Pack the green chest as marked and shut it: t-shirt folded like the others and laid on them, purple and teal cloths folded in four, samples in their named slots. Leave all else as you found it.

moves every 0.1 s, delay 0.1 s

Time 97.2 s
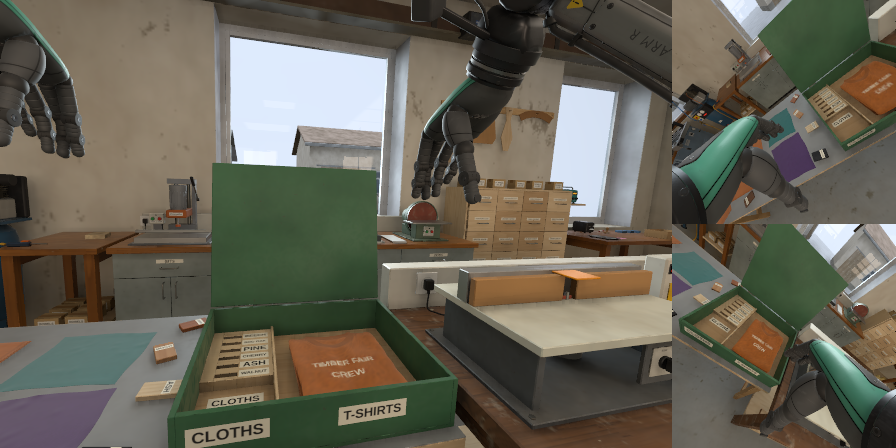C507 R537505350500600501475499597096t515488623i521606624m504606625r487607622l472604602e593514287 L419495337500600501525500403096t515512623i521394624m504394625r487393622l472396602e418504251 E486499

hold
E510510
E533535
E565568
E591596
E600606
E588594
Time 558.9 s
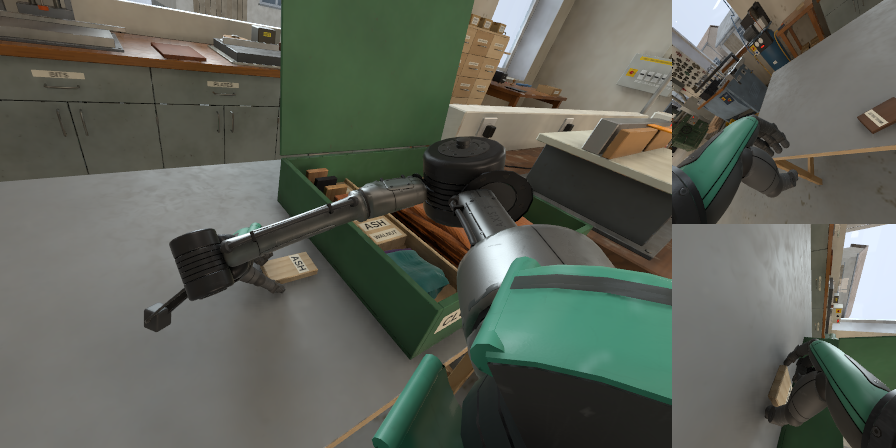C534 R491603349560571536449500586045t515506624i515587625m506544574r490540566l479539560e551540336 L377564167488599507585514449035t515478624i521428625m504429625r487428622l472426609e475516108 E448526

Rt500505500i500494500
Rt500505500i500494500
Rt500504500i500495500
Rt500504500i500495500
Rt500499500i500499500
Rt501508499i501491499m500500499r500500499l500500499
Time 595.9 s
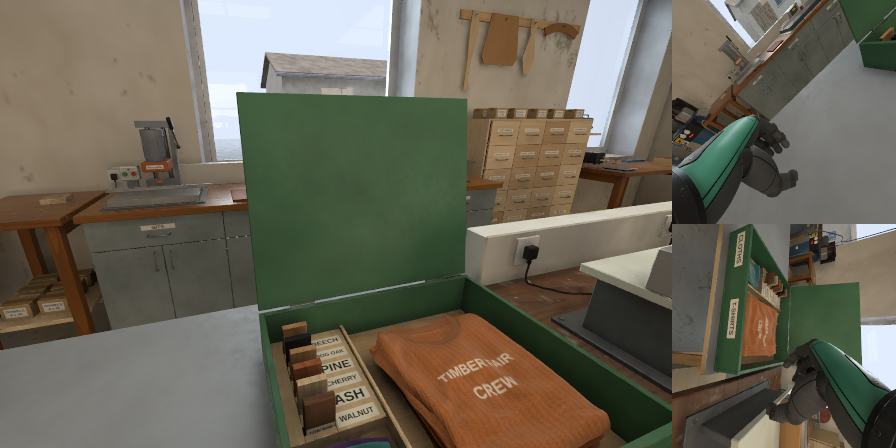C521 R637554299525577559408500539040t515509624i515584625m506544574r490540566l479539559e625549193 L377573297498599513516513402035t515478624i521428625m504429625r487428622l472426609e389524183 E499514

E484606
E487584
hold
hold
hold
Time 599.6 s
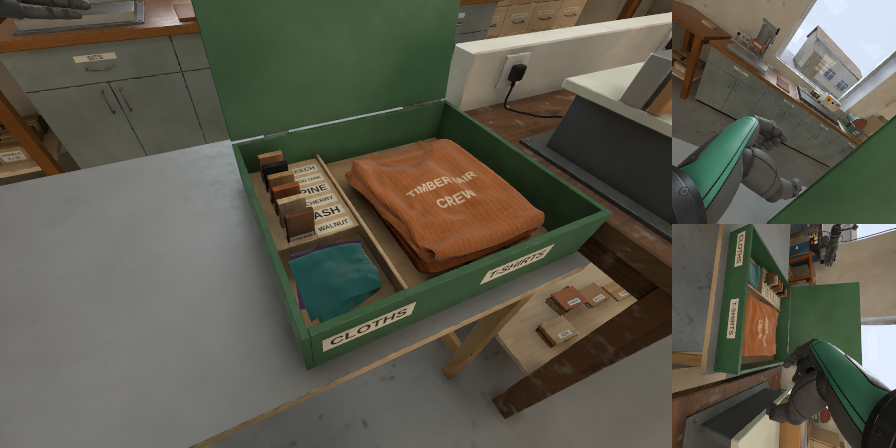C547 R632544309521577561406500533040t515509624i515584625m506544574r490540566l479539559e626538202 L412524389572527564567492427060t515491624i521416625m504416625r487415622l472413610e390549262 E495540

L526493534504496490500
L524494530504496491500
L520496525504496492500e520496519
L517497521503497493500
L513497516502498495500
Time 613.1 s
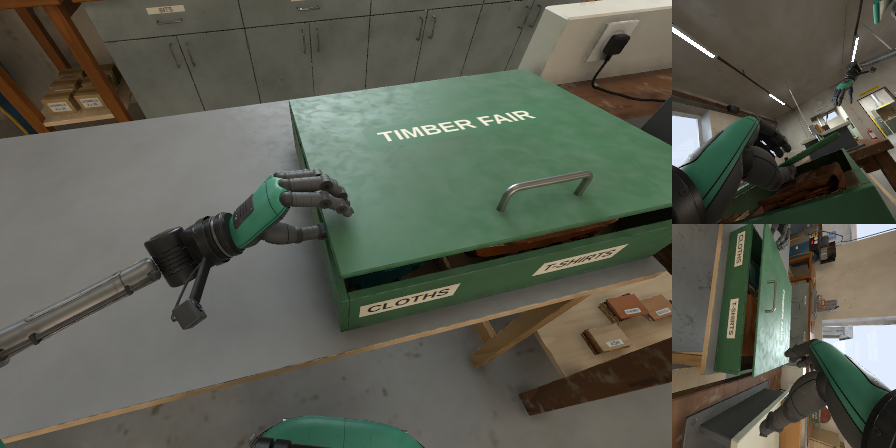C552 R644541286531577556413500549096t515488623i521605624m504605625r488602623l471602604e620536181 L503581310592535516469593479018t515470625i521436625m504437625r487436621l473435609e390578244 E505545

R489499505498503502500t500511501i500489501m500488500r500490499l500491504
R481499510497506504500t500514501i500488500m500489500r500489500l500492502 Lt503489497
R475499514496508506500i500489500m500488500r500488500l500491502
R468500518494510508500i500489500m500488500r500488500l500493501
R463500520493512509500t500503498i501489500m500488500r500490500l500495500
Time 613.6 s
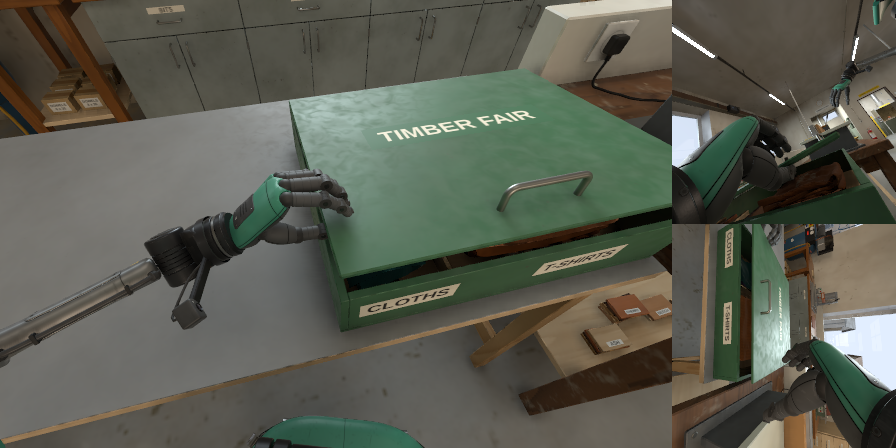C552 R638541290531581550417498556072t515503626i520590625m504591626r488590622l473587609e621534182 L503581310592535516469593479018t515470625i521436625m504437625r487436621l473435609e390578244 E505545

R460500521493513509500t500508499i501496500m500495500r500495500
R459500521493513509500t500506500m500499500
R459500520493513510500t500506500i500496499m500497499
R460501520493514510500t500501500i500498500m500498500
R460501519494514510500t500503500m500499500
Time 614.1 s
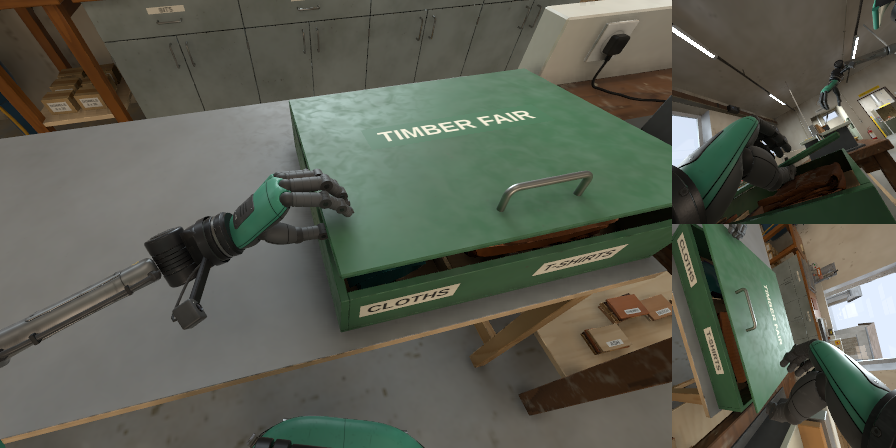C552 R618542300527590533432494573056t515510624i521581625m504581625r488581622l472582609e625529191 L503581310592535516469593479018t515470625i521436625m504437625r487436621l473435609e390578244 E505545

R460502518494513509500t500513499i500495500m500497500 Lt503488497
R460504517494512509500t500502500i500499500m500499500
R460507517493512509500m500501500
R460510516493512509500t500495500i500503500m500502500
R460512515494512508500m500501500
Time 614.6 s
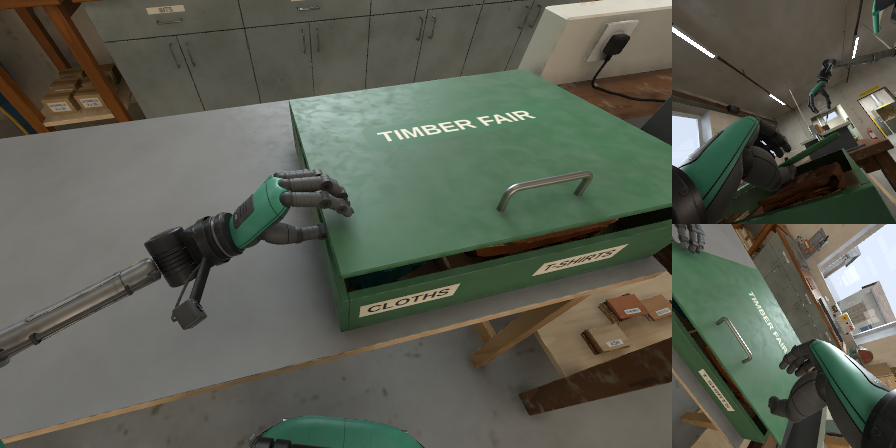C552 R598544309518597517451494587047t515516624i521578625m504578625r488581622l472582609e630529207 L503581310592535516469593479018t515470625i521436625m504437625r487436621l473435609e390578244 E505545

R461515514494512508500
R462516514494512508500
R465516512494511508500
R470514510496509507500 Lt503488496
R477512507497507505500e497504521
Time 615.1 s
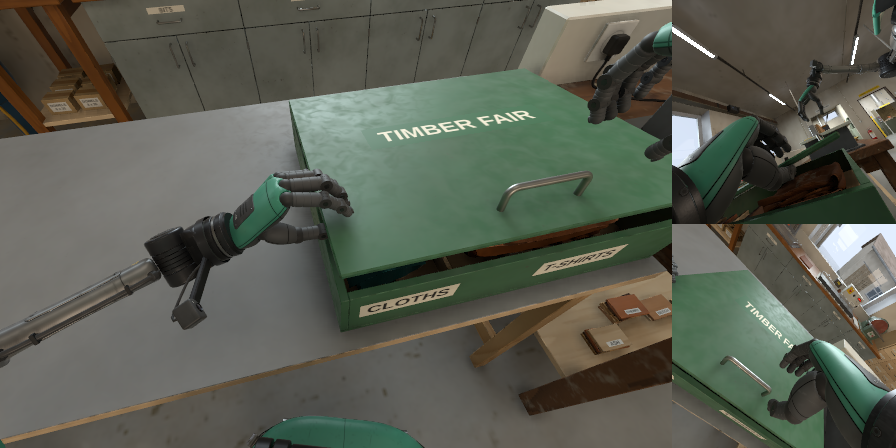C552 R578552316506600504470498595051t515514624i521580625m504580625r488581622l472582609e630534227 L503581310592535516469593479018t515470625i521436625m504437625r487436621l473435609e390578244 E505545

R484509504498505503500
R491504501499503502500
hold
R500499499
hold
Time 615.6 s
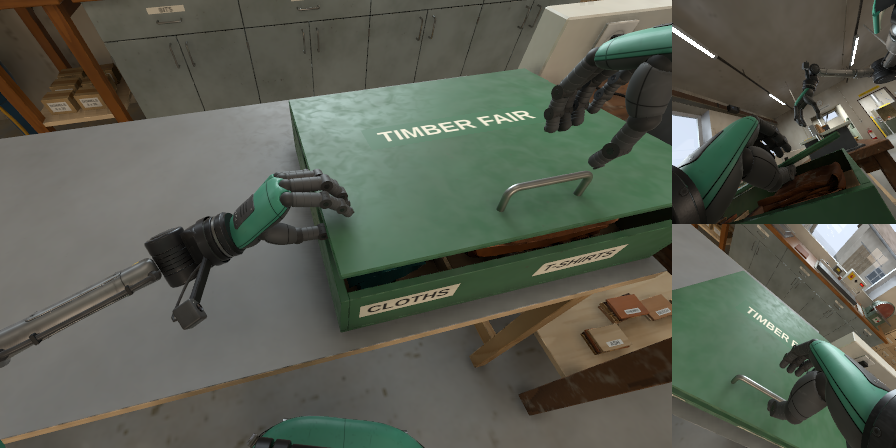C552 R571556318500600500478500597051t515514624i521580625m504580625r488581622l472582609e629536234 L503581310592535516469593479018t515470624i521436625m504437625r487436621l473435609e390578244 E505545

Lt503488497
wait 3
R501499498
hold
Lt502487497
hold
hold
R499504499t500505500i500495500m500495500r500495500l500495500
R499510499
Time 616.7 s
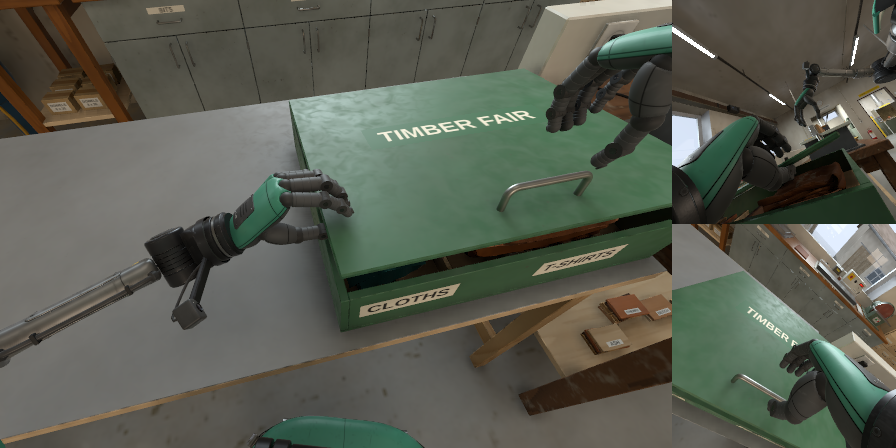C552 R571556318500600500477500597051t515514624i521580625m504580625r488581622l472582609e630535233 L503581310592535516469593479018t515470624i521436625m504437625r487436621l473435609e390578244 E505545

R499516499t500505500i500495500m500495500r500495500l500495500 Lt503487497
R499520499t500504500i500496500m500496500r500496500l500497500
R499522499i500498500m500499500
R499523499t500510498i500495499m500497499
R499522499t499500500i500499500m500499500
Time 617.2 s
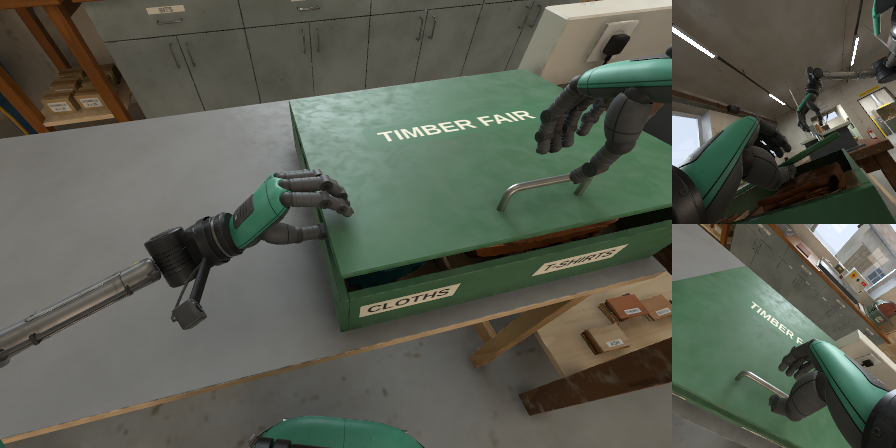C552 R571564318500600500477500597038t516520624i521573625m504573625r488574622l472576609e630536231 L503581310592535516469593479018t515470625i521436625m504437625r487436621l473435609e390578244 E505545

R499522499t500508499i500495500m500497500
R500518499t500496501i500502500m500501500
R500513499i500502500m500501500
R500507499
hold
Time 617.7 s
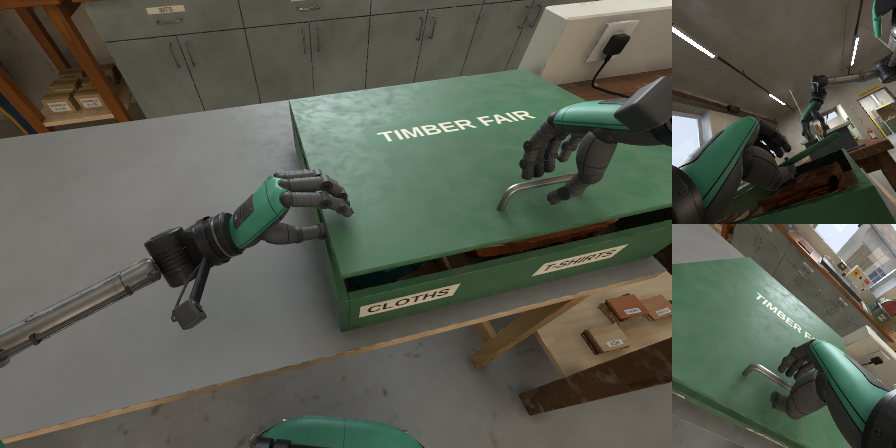C552 R570574318500600500477500597033t515523624i521571625m504572625r488573622l472575609e630538229 L503581310592535516469593479018t515470625i521436625m504437625r487436621l473435609e390578244 E505545

hold
hold
Rt500505500i500496500m500496500r499495500l500495500 Lt503487496
hold
Ri500496500m500496500r500495500l500495500
Rt500504500i500496500m500496500r500495500l500495500 Lt503488496
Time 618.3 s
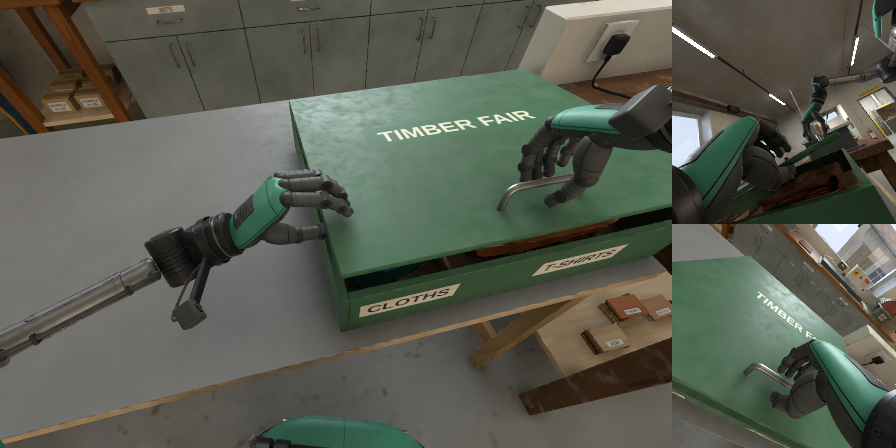C552 R570574318500600500477500597029t515525624i521569625m504569625r487569622l472571609e630538229 L503581310592535516469593479018t515470624i521436625m504437625r487436621l473435609e390578244 E505545

R500500499i500496500m500496500r500495500l500495500
Rt500503500i500496500m500496500r500495500l500495500
Rt500504500i500496500m500496500r500495500l500495500
Ri500496500m500496500r500495500l500495500
Rt500504500i500496500m500496500r500495500l500495500
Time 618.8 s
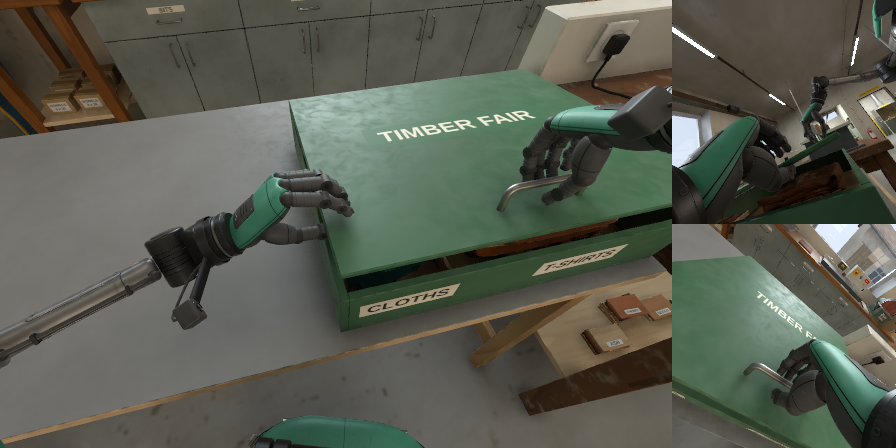C552 R570575318500600500477500597018t516530624i521563625m504563625r487561622l472563609e630538229 L503581310592535516469593479018t515470624i521436625m504437625r487436621l473435609e390578244 E505545

Rt499504500i500496500m500495500r500494500l500495500
Rt499504500i500496500m500495500r500494500l501495500
Rt500504500i500495500m500495500r500494500l501494500
Rt500504500i500495500m500495500l500495500
Rt500504500i500495500m500495500 Lt503487497
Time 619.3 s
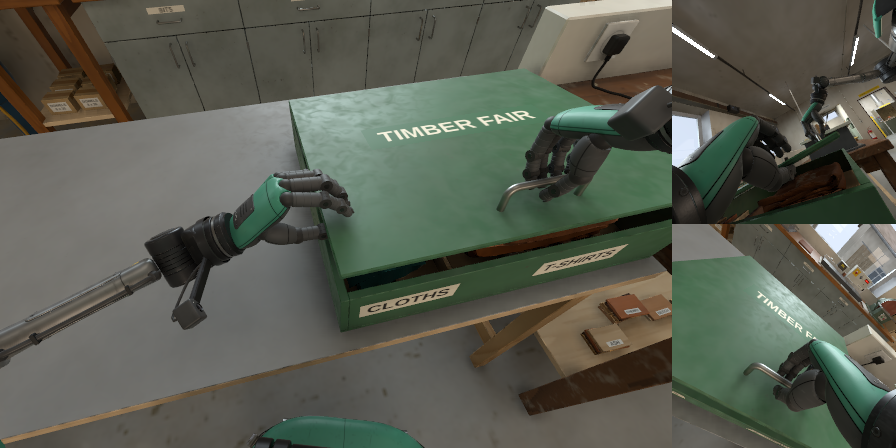C552 R570575318500600500477500597005t515536624i521557625m504556625r487553622l472555609e630538229 L503581310592535516469593479018t515470624i521436625m504437625r487436621l473435609e390578244 E505545

Rt500504500i500495500m500495500l500500499
Rt500502500i500497500m500499500r500499500l501499500
Rt501511496i499495498m500499499r500497500
Rt503522490i499491495m500496497l501499500
Rt504529485i499487493m500494496l500497499
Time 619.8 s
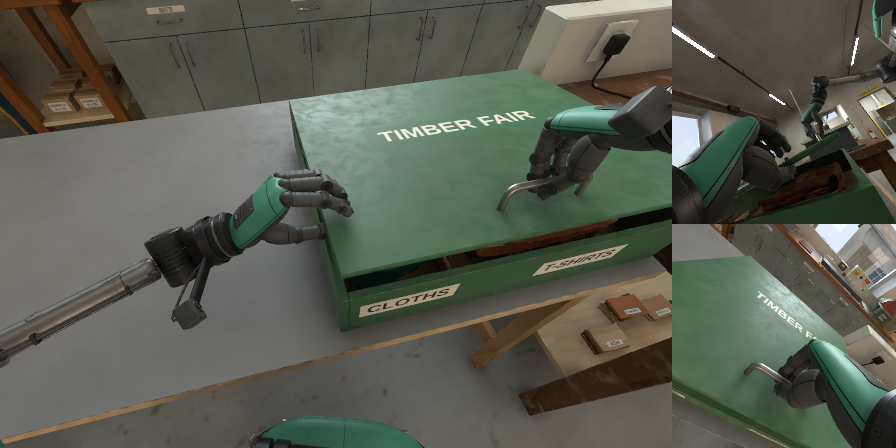C552 R570575318500600500477500597000t515540624i521550625m504551625r487550622l472555610e630538229 L503581310592535516469593479018t515470624i521436625m504437625r487436621l473435609e390578244 E505545

R500499500500500500500
Rt504526487m500496498r500499500 Lt503489497
Rl501496499 Lt503489497
hold
Rl502496499
Rr500499499 Lt503490497
R500498501
R500496501
R499494502r501496498
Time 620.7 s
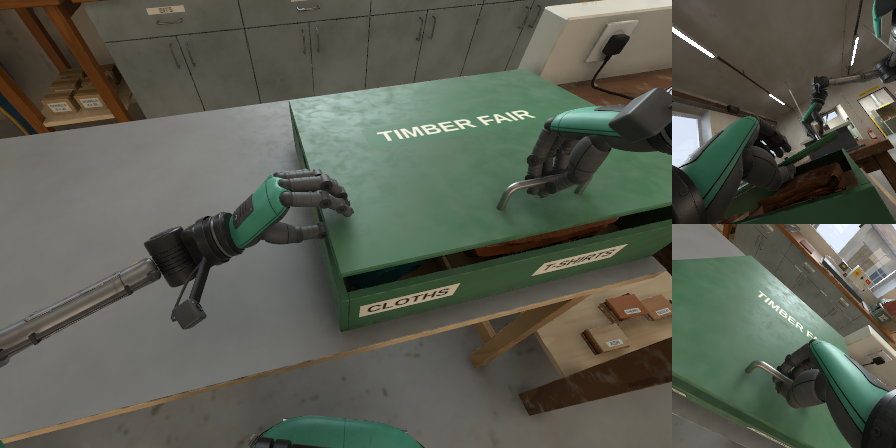C552 R570575318500600500477500597000t515543623i524549624m504548623r487548622l473556610e630538229 L503581310592535516468593479017t515469624i521436625m504437625r487436621l473435609e389578244 E505545

R499493502i496488494 Lt503491498
R499492502 Lt503492498
Lt503494499
Rr501498499l501496498
Lt501498499
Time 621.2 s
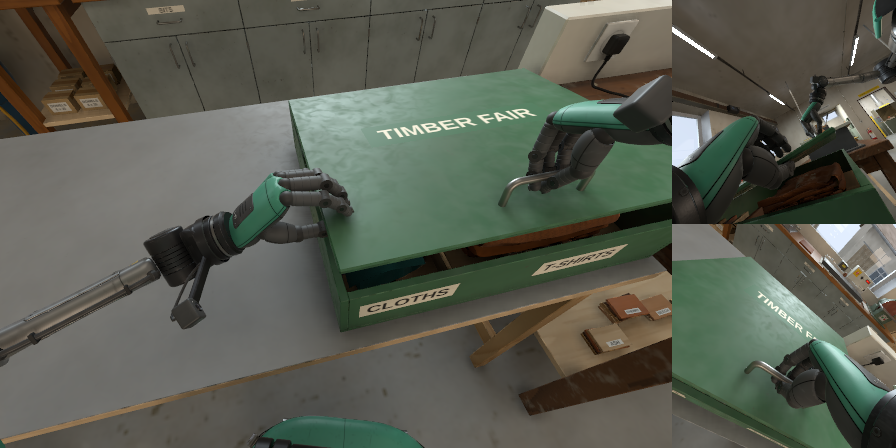C552 R570573318500600500477500597000t516543623i526548623m504548623r487547621l473555610e630538230 L503581310592535516468593479013t516464623i521436625m504437625r487436621l473435609e389578244 E505545

Ri493489495l502496498 Lt501499499
R499496500i493489494l502497499
L496500499t500506500i500495500m500495500r501495500l500494500
Ri500487494r500498499l502497499 L491500498t499511501i500492500m500492500r501492500l500491500
L483500496t499513501
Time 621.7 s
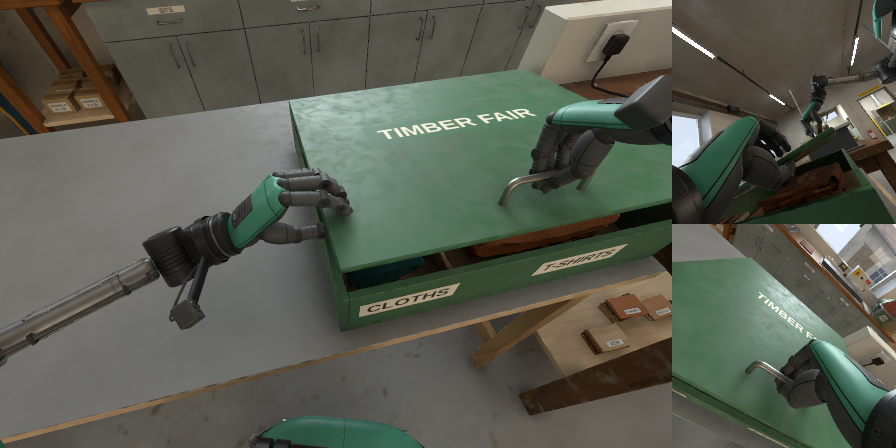C552 R570573318500600500477500597000t513543622i520550624m504548623r488548621l473556610e630538230 L502581310592535516468593479018t517467623i521434625m504434625r487434621l473432609e389577244 E505545

L476500494t499508501r500496500
L469499493
Rt504525488i497487494m501496499 L465498492t499501500
L462497494
Rm501496498 L461494496
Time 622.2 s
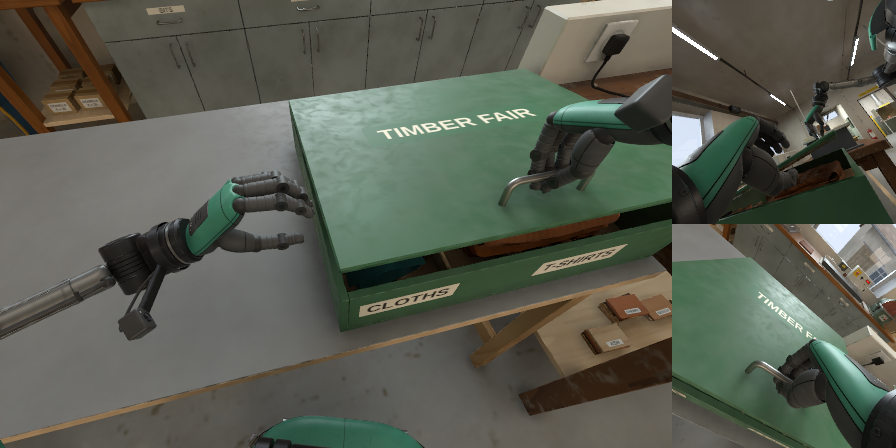C552 R570573318500600500477500597000t514543622i522549624m504548623r487548621l473557610e630538230 L488580307592535517468592479034t515478624i521429625m504429625r488428621l473426609e382568238 E505545

Rt504526487i498486493 L461491500e486463494
L462489501e488463494
L464488503e493475491
L465487504e496487485
L465484505
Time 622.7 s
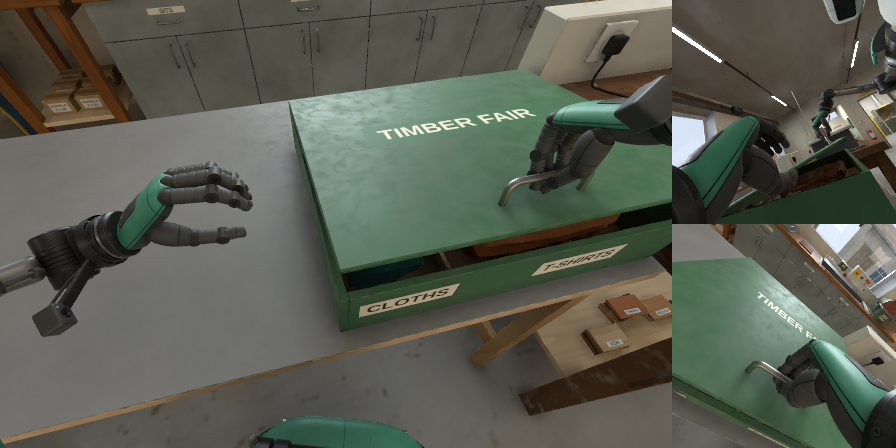C552 R570573318500600500477500597000t515543623i523549624m505548623r487548621l473557610e630538230 L470576308592535517468592479034t515478624i521429625m504429625r488428621l473426609e376551234 E505545

L465482506
L468480508
L472480509
L477482509
Rt503526487 L483486507
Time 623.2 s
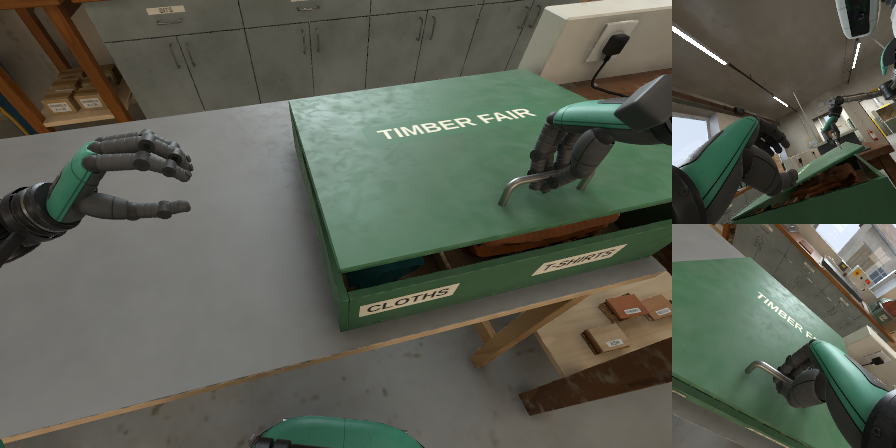C552 R570573318500600500477500597000t515543623i523549624m505548623r487548621l473557610e630538230 L454566311592535516468593479034t515478624i521429625m504429625r488428621l473426609e376551226 E505545

L489491504
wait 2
Rr501498500
hold
R500497501
R500499501r500497499
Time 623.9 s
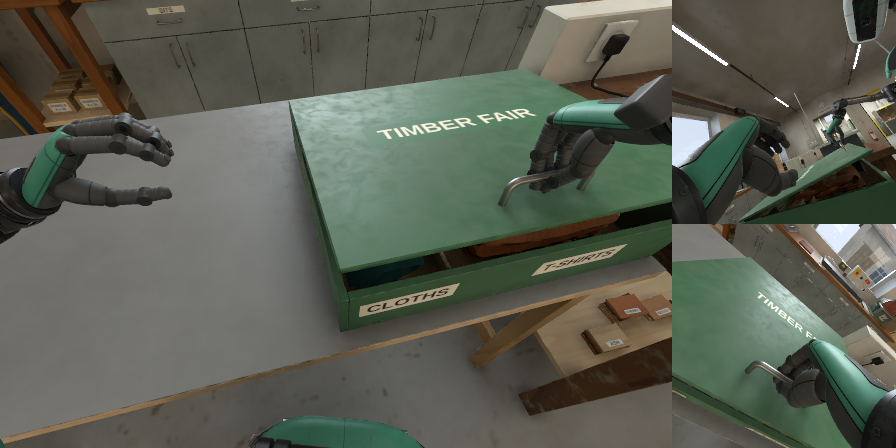C552 R570573318500600500477500597000t515543623i523549624m505548623r488548622l473557610e630538230 L450563313592535516469593479034t515478624i521429625m504429625r488428621l473426609e376551225 E505545

R500501500
R500505499
R500509499
R500511499
R500511499
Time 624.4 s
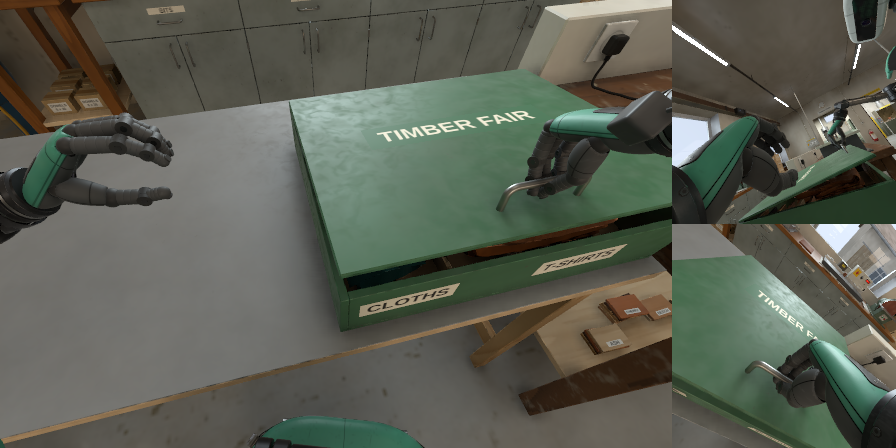C552 R570576318500600500477500597000t515543623i523549624m505548623r487547622l473556610e630538229 L450563313592535516469593479034t515478624i521429625m504429625r488428621l473426609e376551225 E505545

R500511499
R500511499
R500511500
R500511500
R500511500
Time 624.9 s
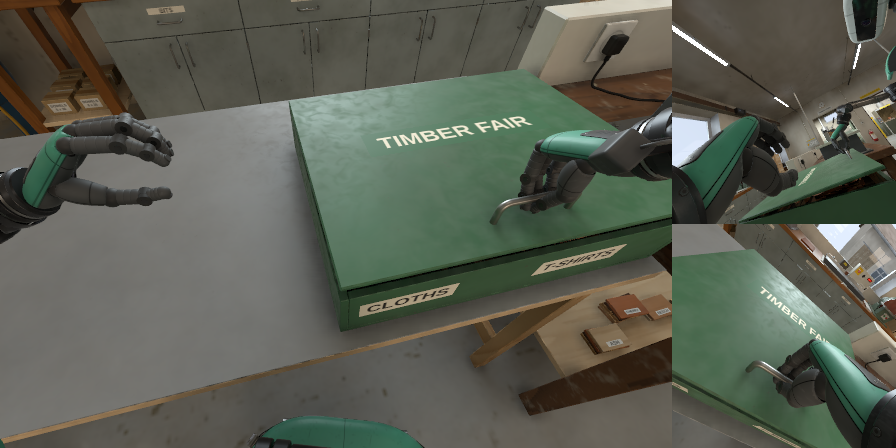C552 R571582317500600500477500597000t514543623i523548624m505547623r487547622l473556610e630538227 L450563313592535516469593479034t515478624i521429625m504429625r488428621l473426609e376551225 E505545

R500510500t502527487
R500508501
R500505501
R500502501t502527486l501498499
hold
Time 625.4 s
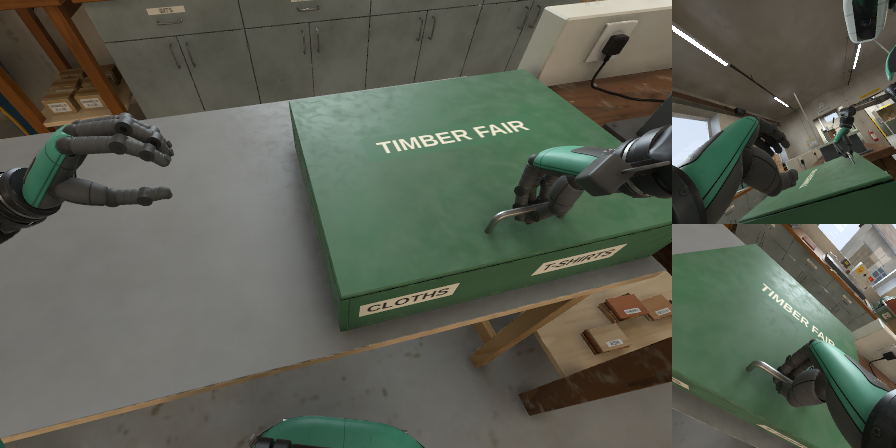C552 R571587316500600500477500597000t514543623i523548624m505548623r487547622l473556610e630539226 L450563313592535516469593479034t515478624i521429625m504429625r488428621l473426609e376551226 E505545

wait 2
R500499502l502498499
R500500501
R500501501
R500500500l501499500
hold
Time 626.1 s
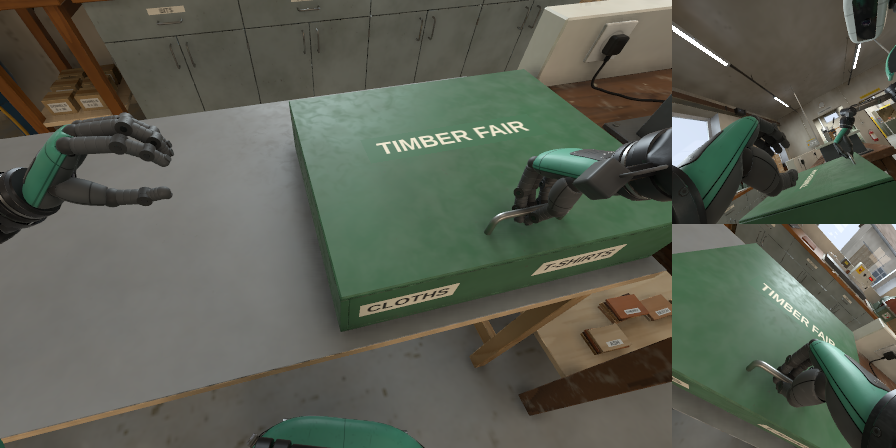C552 R571588316500600500477500597000t514544623i523549624m504548623r487547622l473557609e630539226 L450563313592535516469593479034t515478624i521429625m504429625r488428621l473426609e376551225 E505545

R500500501i496486493 L500500501
Rl501498499
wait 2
Rt501513495i498493497m500497499r500499499l501499500
Rt501500500i501500500m500499500r500501500l500500501
Rt500499500i500501500m500501500l500501500
Rt500499500i500501500m500502500r500502500l500502500
Rt499499500i500502500m500503500r500503500l501503500
Rt500493500i500508500m500510500r499512501l500504500
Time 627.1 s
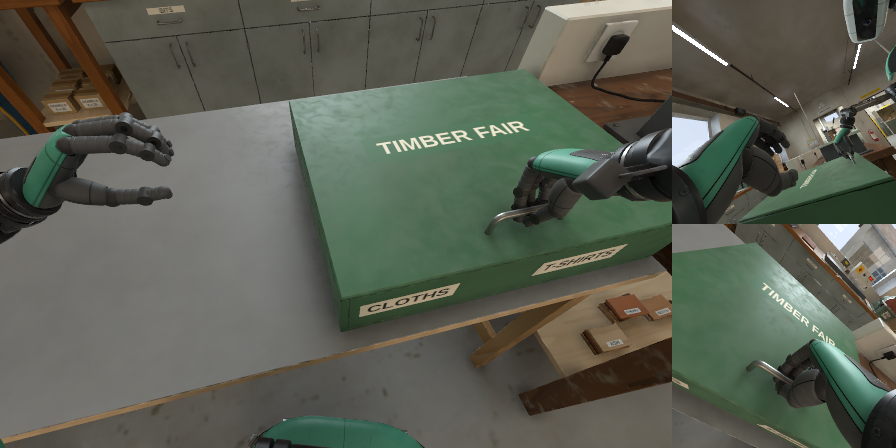C552 R571588316500600500477500597000t514542623i523551625m504549624r487548622l473558609e631539226 L450563313592535516469593479034t515478624i521429625m504429625r488428621l473426609e376551225 E505545

Rt500484501i501514501m500512501r499515501l501507500
Rt501478501i500518501m500517502r499517501l500513500
Rt501482501i499517501m500516502r501516499l500513500
Rt500491500i498511500m500513500r501510499l500510500
Rt500497500r501508499l500506499
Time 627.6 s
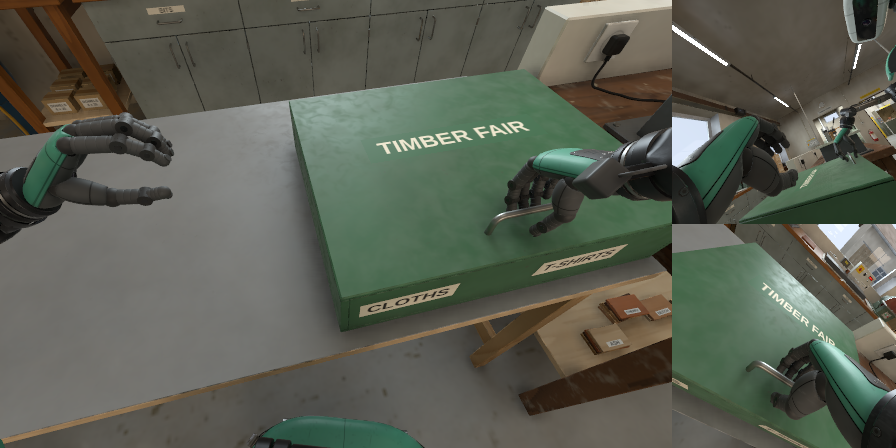C552 R571588316500600500477500597032t515521624i523570626m504568625r486568623l473571610e630539226 L450563313592535516469593479034t515478624i521429625m504429625r488428621l473426609e376551225 E505545

Rm500503500
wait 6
R500500500
hold
hold
R500493500t500495500i500505500m500505500r500505500l500505500
R500484500t500489500i500511500m500511500r500511500l500511500
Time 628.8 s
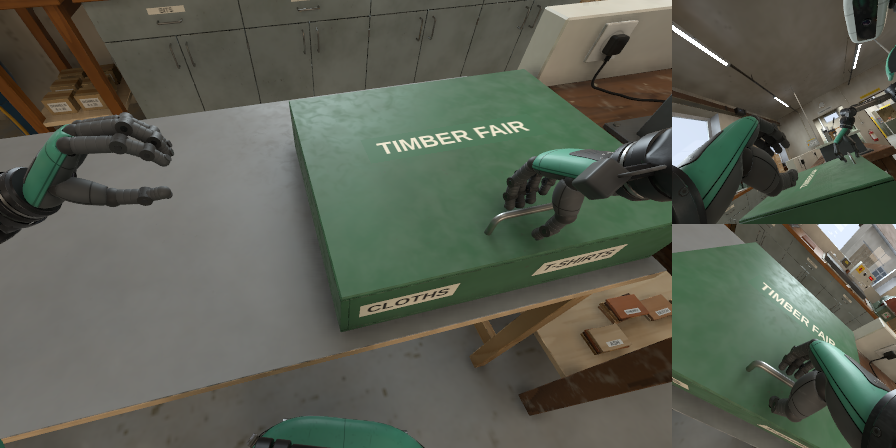C552 R571588316500600500477500597042t515518624i521575625m504575625r487576622l473577609e630539226 L450563313592535516469593479034t515478624i521429625m504429625r488428621l473426609e376551225 E505545

R500473500t500487500i500513500m500513500r500513500l500513500
R500467500
R502464500501499500500m500505500
R506465500501498501500
R513467499502497501500
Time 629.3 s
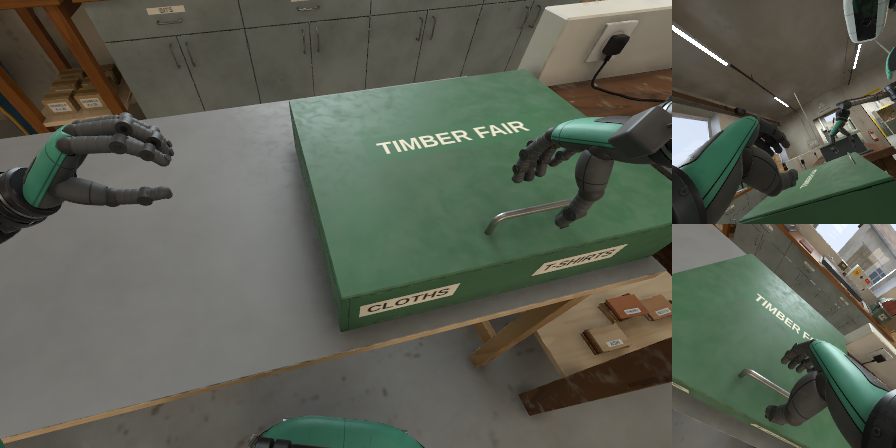C552 R571575316500600501477499597068t515505624i522589626m504589626r487589622l473591608e631537227 L450563313592535516469593479034t515478624i521429625m504429625r488428621l473426609e376551225 E505545

R520469498502497501500
R527471497502497500500
R533473496502497501500
R538476496502497501500
R541479496502498501500
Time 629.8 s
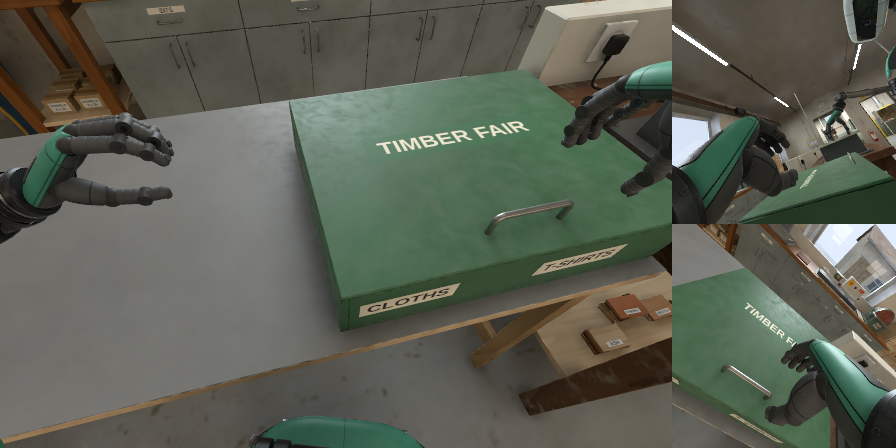C552 R582560315499600504472496596070t515505624i522589625m504589626r487589622l473591608e631532219 L450563313592535516469593479034t515478624i521429625m504429625r488428621l473426609e376551225 E505545

R535484496502498500500
R527489497e499498489
R515495498e500502495
R506498500500500500500
R500500500
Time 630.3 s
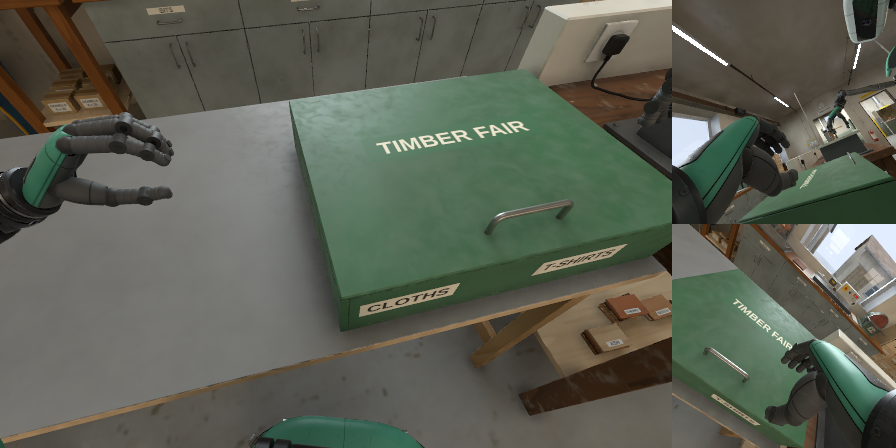C552 R597553313498600507469493595070t515505624i522589625m504589626r487589622l473591608e630530211 L450563313592535516469593479034t515478624i521429625m504429625r488428621l473426609e376551226 E505545

hold
hold
hold
E498499
E484491
E462480
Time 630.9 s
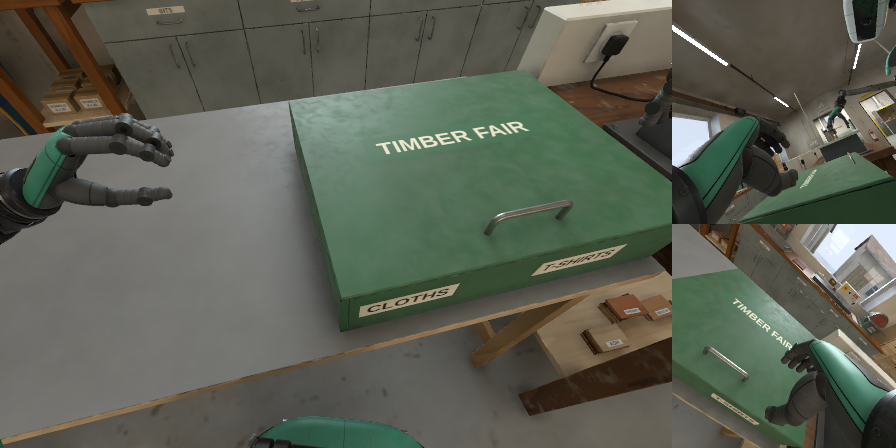C552 R597553314498600507469493595070t515505624i522589625m504589626r487589622l473591608e630530211 L450563313592535517469593479034t515478624i521429625m504429625r488428621l473426609e376551225 E505545

E446471
E448472
hold
hold
hold
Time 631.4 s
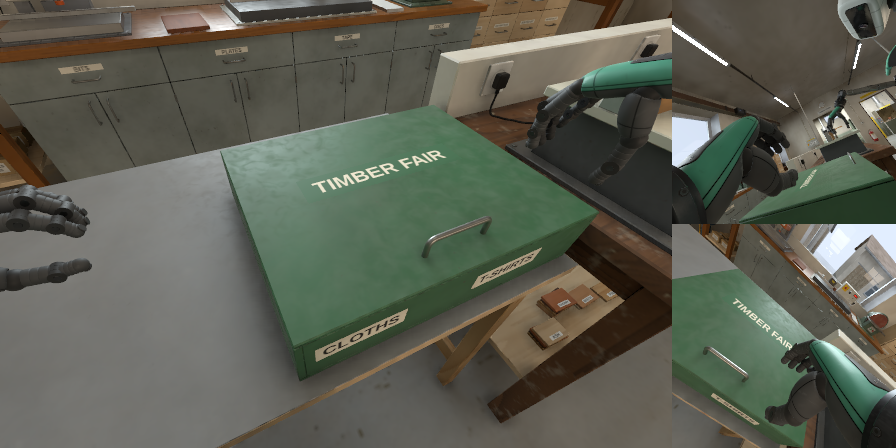C545 R576556331497600506449493586070t515505624i522589625m504589626r487589622l473591608e631533237 L433566299587535536474593473034t515478624i521429625m504429625r488428621l473426609e379554197 E493538

hold
hold
hold
hold
hold
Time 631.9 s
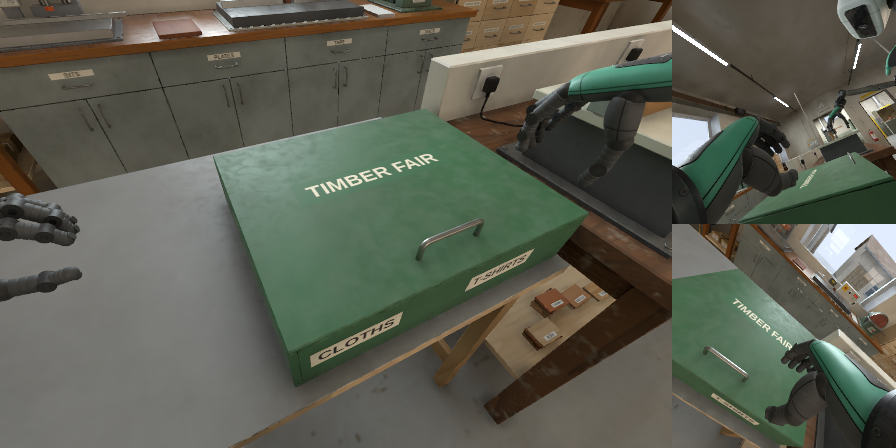C545 R575556331497600506448493585070t515505624i522589625m504589626r487589622l473591608e631533239 L432566298586535537474593472034t515478624i521429625m504429625r488428621l473426609e379554196 E492538

hold
hold
hold
hold
hold
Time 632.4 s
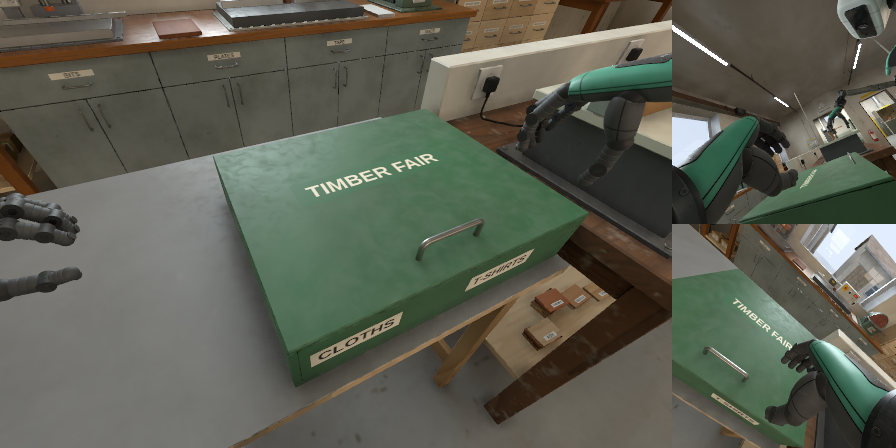C545 R575556331497600506448493585070t515505624i522589625m504589626r487589622l473591608e631533239 L432566298586535537474593472034t515478624i521429625m504429625r488428621l473426609e379554196 E492538

done
